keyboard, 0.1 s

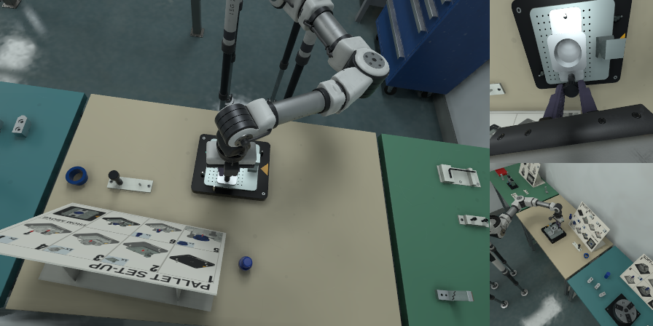R 33 673 285, -1 100 0, 100 0 4, 25. Base. Camera 777, 10 90 42, 99 -11 0

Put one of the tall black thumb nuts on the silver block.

> e12 x24
